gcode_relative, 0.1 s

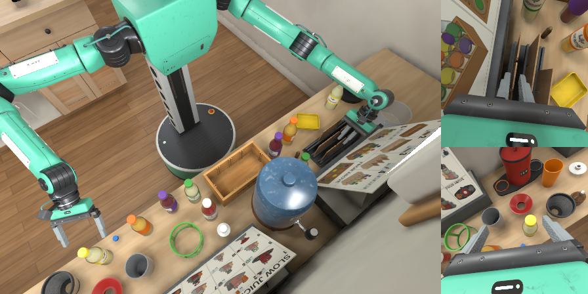R 520 -668 246, 64 -28 -71, -42 -90 -3, 110. L 772 319 111, -2 -46 -89, -100 3 0, 18. Camera 910 -379 1055, -41 26 -88, 61 79 -5

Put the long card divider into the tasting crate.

T2 G91 G1 X0.2 Y-0.1 Z-2.0
